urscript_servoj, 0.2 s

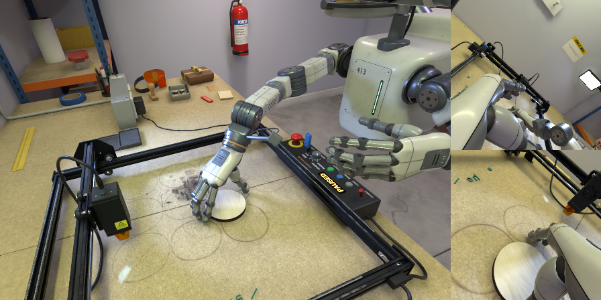R joints 87 -18 -78 20 69 -52 23, 622 136 12, 1 13 -99, 94 34 5, 96, tips 14 -24 116, 21 112 121, 4 116 120, -13 115 117, -27 106 101. L joints -9 55 43 120 101 -48 62, 426 274 236, 40 -91 -5, -92 -40 -4, 96, tips 15 12 123, 21 -106 124, 4 -106 125, -13 -107 122, -28 -104 102. Torso joints 466. Camera 764 571 480, -27 -78 -56, -93 36 -5
servoj([1.5120, -0.3133, -1.3621, 0.3572, 1.1993, -0.9010, 0.4021]) # right
rq_move(0) # right
set_thumb([0.014, -0.024, 0.116]) # right
set_index([0.021, 0.112, 0.121]) # right
set_middle([0.004, 0.116, 0.120]) # right
set_ring([-0.013, 0.115, 0.117]) # right
set_little([-0.027, 0.106, 0.101]) # right
servoj([-0.1507, 0.9543, 0.7426, 2.1015, 1.7664, -0.8327, 1.0908]) # left
rq_move(0) # left
set_thumb([0.015, 0.012, 0.123]) # left
set_index([0.021, -0.106, 0.124]) # left
set_middle([0.004, -0.106, 0.125]) # left
set_ring([-0.013, -0.107, 0.122]) # left
set_little([-0.028, -0.104, 0.102]) # left
set_torso([0.466])

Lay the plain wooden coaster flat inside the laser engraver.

servoj([1.5021, -0.2897, -1.3768, 0.4039, 1.1705, -0.8567, 0.4410]) # right
rq_move(1) # right
set_thumb([0.014, -0.021, 0.118]) # right
set_index([0.022, 0.117, 0.118]) # right
set_middle([0.004, 0.116, 0.121]) # right
set_little([-0.028, 0.110, 0.098]) # right
